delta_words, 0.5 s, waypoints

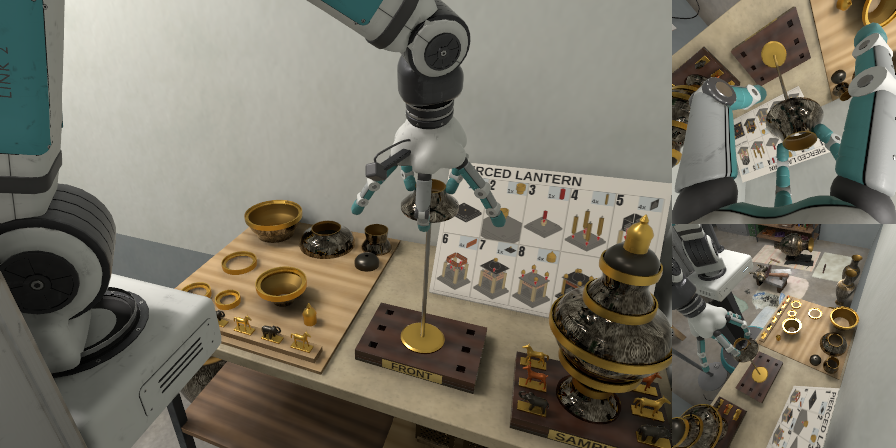R 125 306 617, 8 96 28, 26 -29 92, 80, tips 0 -46 146, 102 -33 138, 30 39 146, -30 38 147, -102 -33 138. Base. Camera 641, -2 48 88, 100 5 0

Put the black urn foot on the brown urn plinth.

R right 1 down 205 away 1 tipaway 0 close 3t500500500i501500500m497499500r503500499l499500500 B500500500
